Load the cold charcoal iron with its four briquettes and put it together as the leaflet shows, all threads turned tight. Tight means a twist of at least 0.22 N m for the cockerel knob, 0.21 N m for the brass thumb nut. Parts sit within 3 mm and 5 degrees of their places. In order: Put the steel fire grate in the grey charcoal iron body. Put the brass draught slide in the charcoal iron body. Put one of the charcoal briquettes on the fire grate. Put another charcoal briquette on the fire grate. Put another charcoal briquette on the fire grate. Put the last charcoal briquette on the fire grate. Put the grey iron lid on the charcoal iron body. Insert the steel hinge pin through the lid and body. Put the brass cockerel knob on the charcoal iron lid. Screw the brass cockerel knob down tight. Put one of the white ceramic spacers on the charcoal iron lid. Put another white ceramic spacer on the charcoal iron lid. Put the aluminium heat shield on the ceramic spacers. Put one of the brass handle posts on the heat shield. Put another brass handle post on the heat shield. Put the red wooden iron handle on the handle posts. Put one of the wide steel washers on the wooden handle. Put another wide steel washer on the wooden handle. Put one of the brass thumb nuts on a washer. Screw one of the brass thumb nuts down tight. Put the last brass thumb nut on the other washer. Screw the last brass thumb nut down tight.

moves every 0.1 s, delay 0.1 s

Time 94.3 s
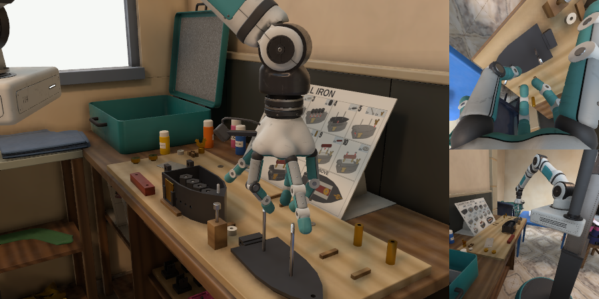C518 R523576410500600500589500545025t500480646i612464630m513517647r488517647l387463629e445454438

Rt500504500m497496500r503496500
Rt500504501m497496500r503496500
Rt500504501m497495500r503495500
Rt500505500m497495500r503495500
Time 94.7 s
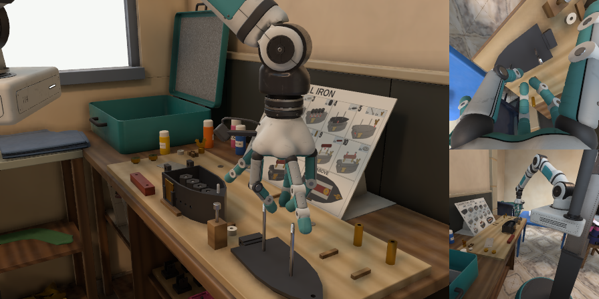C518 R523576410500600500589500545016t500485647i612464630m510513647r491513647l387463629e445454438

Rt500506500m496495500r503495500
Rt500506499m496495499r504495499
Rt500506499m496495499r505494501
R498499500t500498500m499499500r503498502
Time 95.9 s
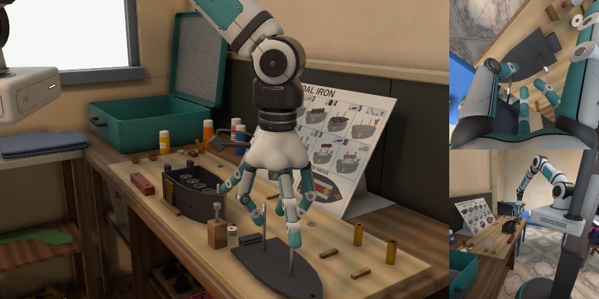C518 R520582408500600500591500542046t500468646i612464630m518525647r482525646l387463629e446456437

R499510500t500489500m507510500r493510500
R499509500t500489500m507510500r493510500
Rt500489500m507509500r493510500
R499501500t500489500m507509500r493509500
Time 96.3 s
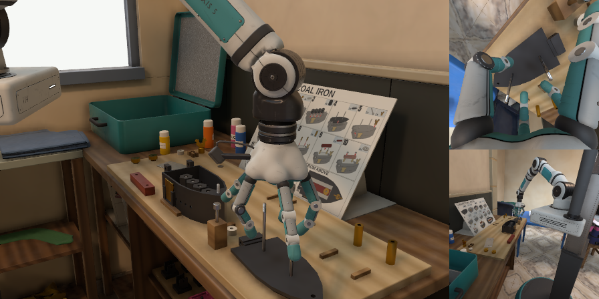C518 R520586408500600500591500542075t500454647i612464630m527536647r473537647l387463629e447459436

Rt500489500m507509500r493509500
Rt500489500m507510500r493509500
Rt500489500m507510500r493510500
Rt500489500m507510500r493510500
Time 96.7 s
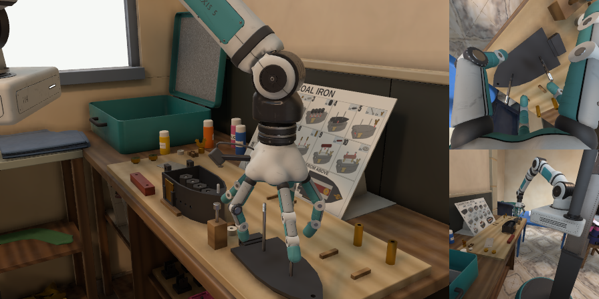C518 R521586408500600500591500542103t500440647i612464630m535548647r465548647l387463629e447459436

Rt500489500m507509500r493510500
Rt500489500m506509500r493509500
Rt500489500m506509500r494509500
Rt500490500m506509500r494509500
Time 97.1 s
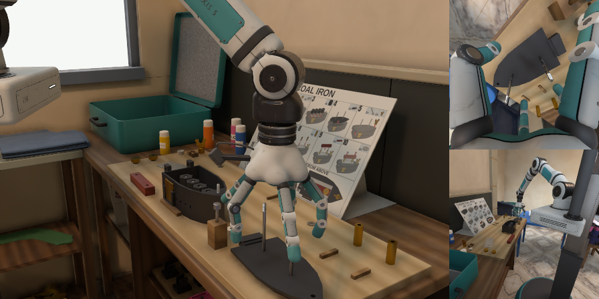C518 R521586408500600500591500542131t500426647i612464630m543559647r457559647l387463629e447459436

Rt500493500m506509499r494509499
Rt500493500r496506500
hold
Rm501501500r499501500
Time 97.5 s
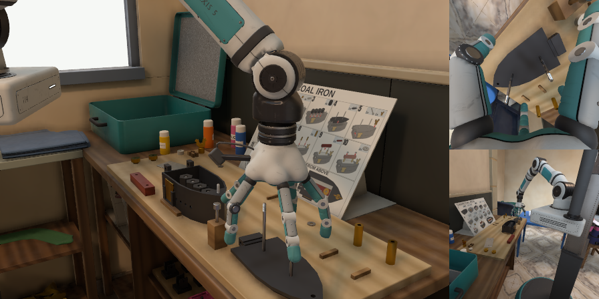C518 R520586408500600500591500542150t500417647i612464630m548567646r451568647l387463629e447459436

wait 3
Ri504499496
Ri497501502
Ri493502506
hold
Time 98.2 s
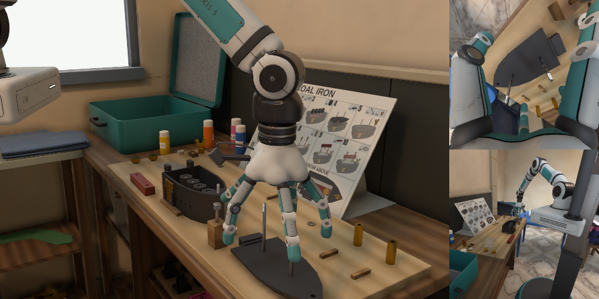C518 R521586408500600500591500542152t500415647i611464631m549568646r451568647l387463629e447459436

Ri499500501
hold
Ri503499498
Ri500500499
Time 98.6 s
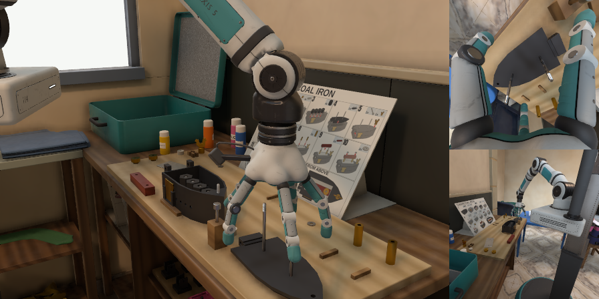C518 R520586408500600500591500542152t500415647i606465635m549568646r451568647l387463629e447459436

Ri499501501
Ri496501503
Ri494502504
Ri497501502
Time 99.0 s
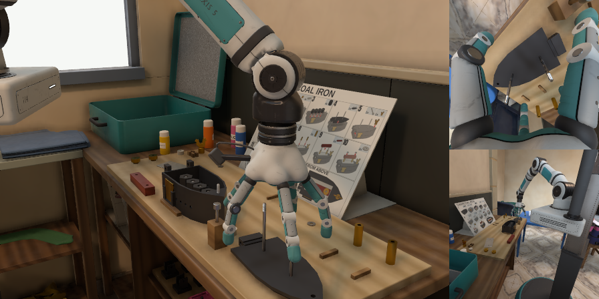C518 R521586408500600500591500542152t500415647i605466636m549568646r451568647l387463629e447459436

Ri498501501
Ri497501501
hold
Ri496501502
hold
R499500501i498501501
R499506501
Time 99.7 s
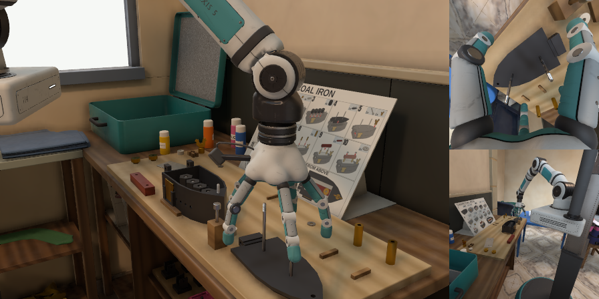C518 R521587408500600500591500542152t500415647i596469641m549568646r451568647l387463629e447459436

R499514500
R499521500
R499525500
R500524500
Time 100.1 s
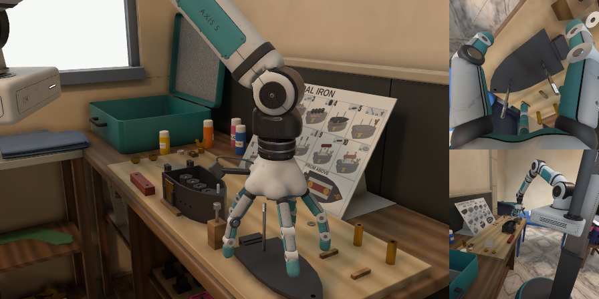C518 R520594408500600500591500542152t500415647i595469641m549568646r451568647l387463629e449462436

R499522500
R499517500
R499511500
hold
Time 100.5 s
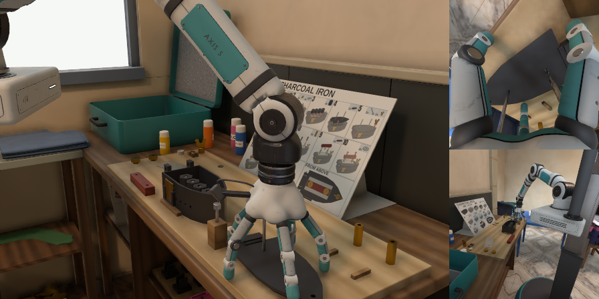C518 R521604408500600500591500542152t500415647i595469641m549568646r451568647l387463629e452470434

R499501501
hold
hold
R499499500t500505500m497496500
Rt500517504m491488503r507490503
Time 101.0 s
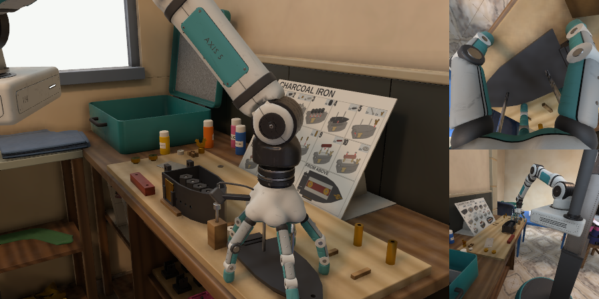C518 R521604409500600500591500542153t500415647i595469641m549568646r450568647l387463629e452470434

Rt500523505m491488503r509488503
Rt500523504m492488502r509488503
Rt500523503m493487502r509488502
Rt500523501m493487501r509488501
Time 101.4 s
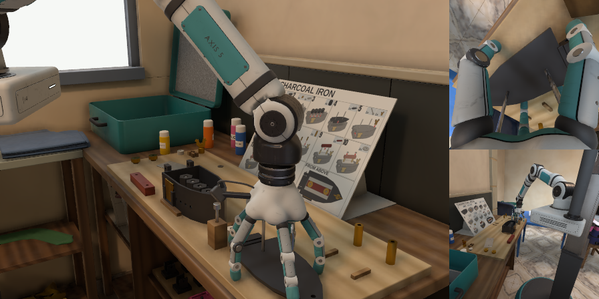C518 R521603408499600499591501542124t500434651i595469641m542559648r458558649l387463629e452470435

Rt500523500m494486501r509488501
Rt500523498m494486500r508488500
Rt500525497i500502501m495486500r508487500
hold
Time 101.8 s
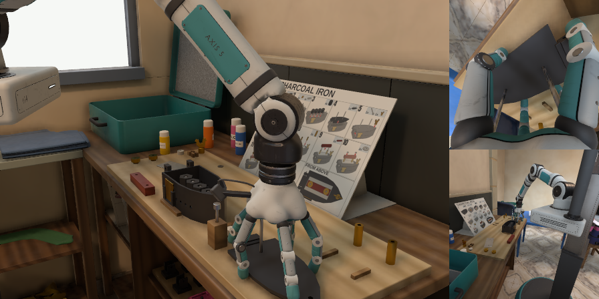C518 R521603408499600499591501542111t500443652i595468641m539555649r462553650l387463629e452470435

hold
R499502501
R500500502i499501500
R503499503i501501499
R507499505i502501498
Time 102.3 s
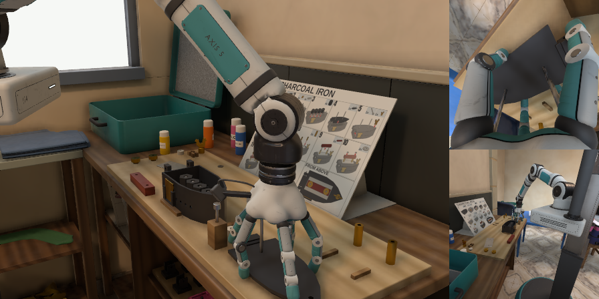C518 R521603408499600499591501541111t500444652i595469642m540556649r463553650l387463629e452470435

R510499506
R510499506i501502499
R508499505i500502500
R506499503
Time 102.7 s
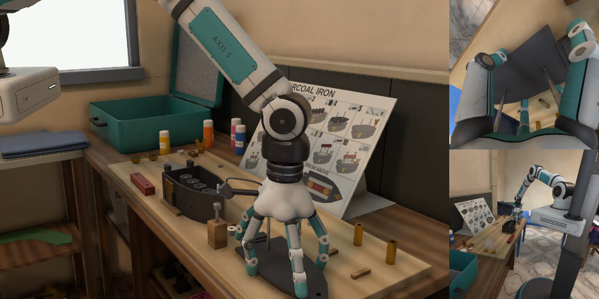C518 R525603411499600500591501542111t500444652i596469640m540556649r463553650l387463629e454472436

R503499502
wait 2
Rt500518498i499500501m496489500r505490500
Rt500506500m499496500r502497500
Rt500499500i500501500m500501500r500501500
Ri500501500
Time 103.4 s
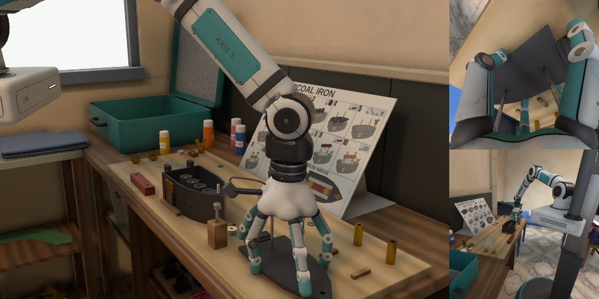C518 R526603411499600500591501542113t500442652i596468640m540557649r463555650l387463629e454472436

Rt500499499m501500500r499500500
Rm501500500r499501500
R499499500500500499500t500501499i503499498m504503500r496504500
Rt500503497i508498496m508509499r492509499
Rt500503495i513496492m510512498r489513498
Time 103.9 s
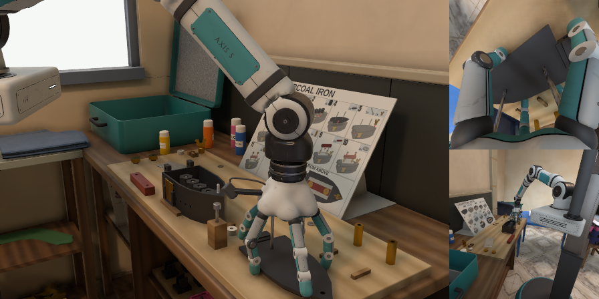C518 R526603411500600500591500542121t500442651i599468639m544561649r459559650l387463629e454472436

Rt500499494i508498495m508511498r490513497
Rt500493495i507498495m505507499r493509498
Rt500485497i505498496
Rt500483500r498502499
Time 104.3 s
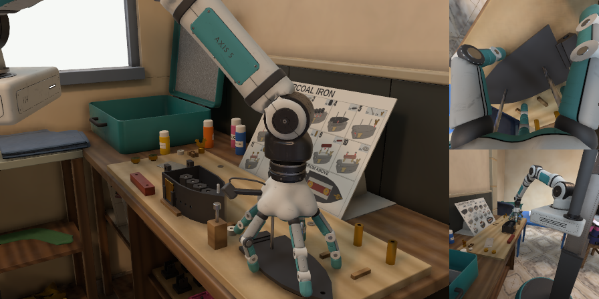C518 R526603411500600500591500542146t500435644i611464631m552572647r448572647l387463629e454472436

Rt500483502i502499498
Rt500491503
Rt500494502
hold
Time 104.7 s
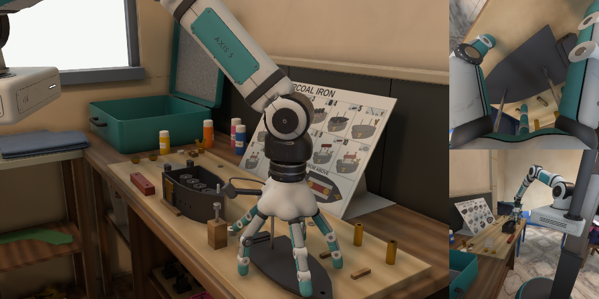C518 R526603411500600500591500542158t500418647i613463629m553572647r448572647l387463629e454472436

Rt500498500
hold
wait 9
R497501499500499500500
R494503497500498500500
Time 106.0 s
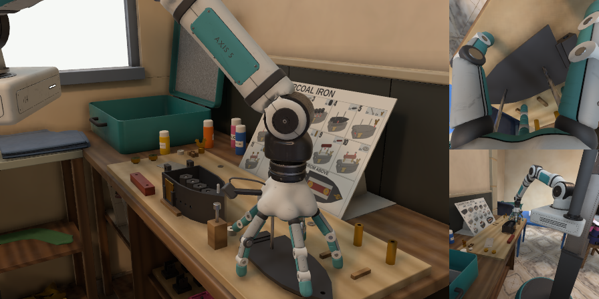C518 R526603411500600500591500542158t500416647i613463629m553572647r447573647l387463629e454472436

hold
R498500499
Rr501499500
Rm497497500r503496500
Rt500502500r503496500
Rt500503500m498497500r503496500
Rm498497500r502496500
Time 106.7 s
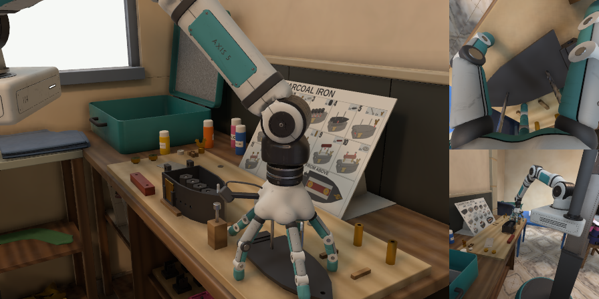C518 R524604410500600500590500544150t500419647i613463629m549569647r452567647l387463629e453472436

Rt500502500m498497500r502496500
Rt500502500m498497500r502497500
Rm498497500r503497500
Rt500502500m498497500r503497500
Rt500503500r503497500
Rm498497500r502496500
Rt500503500r502496500
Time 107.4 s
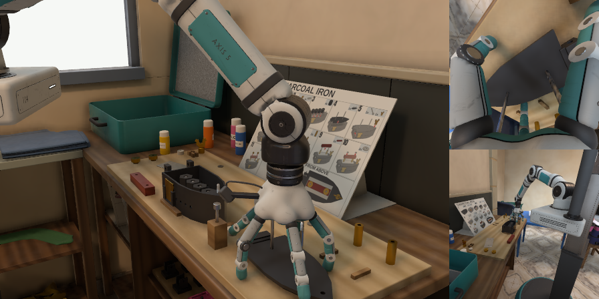C518 R525604410500600500590500543139t500423647i613463629m547564647r456561647l387463629e453472436

Rt500503500m501501500r503496500
Rr503496500
Rt500503500r503496500
Rr500500501
Rt500503500
hold
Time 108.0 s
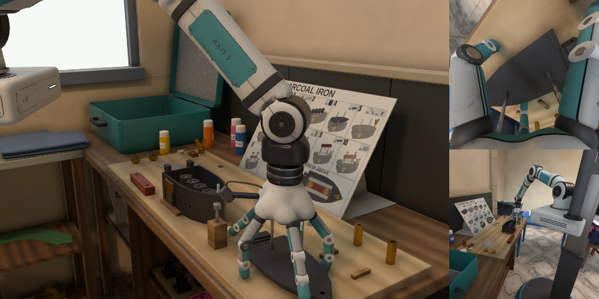C518 R525604410500600500590500544135t500427647i613463629m547565647r458558646l387463629e453472436

Rt500502500r500501500
Rr499501500
hold
Rt500501500
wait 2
Rt500499500
Rt500507501i499501501m495492502r505493501l502501502
Rt500518500i496501504m488484503r511485501l505502505
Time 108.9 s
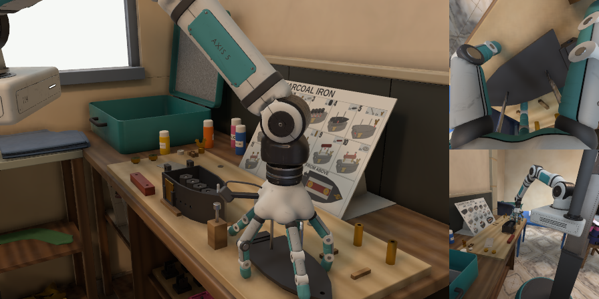C518 R525604410501600500590500544132t500430647i612463630m546564647r457559647l388464629e453472436

Rt500526498i493502506m484478502r515479500l506502505
Ri493502506l506502505
Rt500517497i494502505m488482499r512483498l506502505
Rt500518496i494502504r512482497l506502505
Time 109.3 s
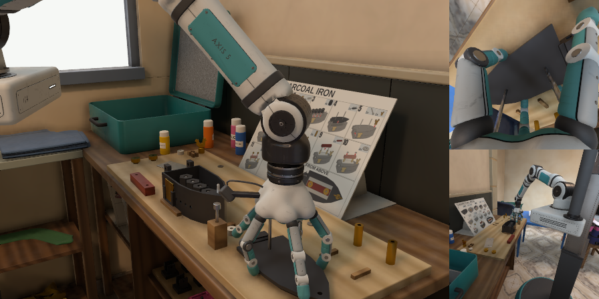C518 R525603410501600501590499543110t500443647i605466636m540556649r464552648l394466635e453472435

Rt500520496m489481499r512480497l506502504
Rt500522495i497501502m490481498r511479496l506502504
Ri494502504r510479497l506502504
Ri494502504m491482499l507502504
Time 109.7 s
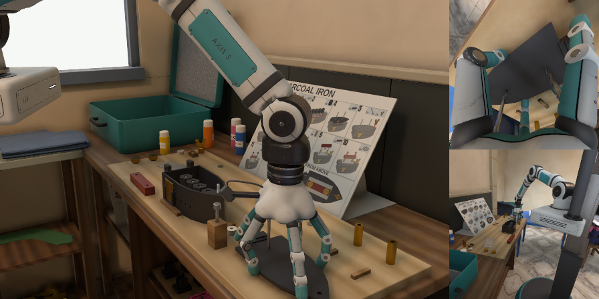C518 R525604410500600500590499543108t500443647i599468640m538555648r465551647l402468641e453472435

hold
Ri498501501m492482499r509478497l504501502
Rm493481499r508478497l504502502
hold
Ri497502501r507477497l505502503
hold
R498499500i496502502m494480499r506477497l506502503
R498498500i495503503l505502503
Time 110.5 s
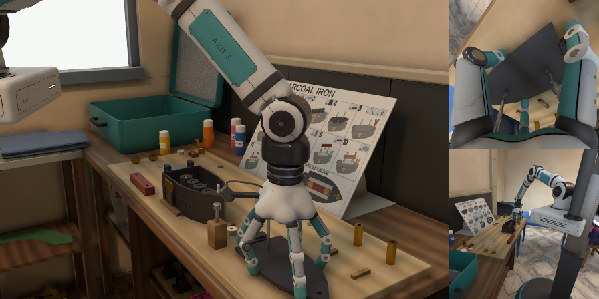C518 R525603410500600500590500543108t500443647i593468643m538555647r465551647l404468642e453472436

R498496500
R499493500r506476497
R500491500
R500489500
R499490500m496480499r505476497l504502502
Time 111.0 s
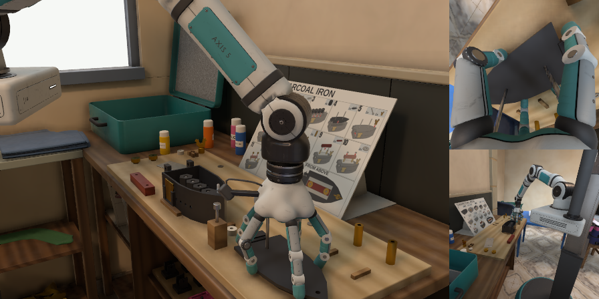C518 R524602410500600500590500543108t500443647i591469644m538555648r464551647l404468642e453470436

R499490500
hold
Rl505503503
R499496501
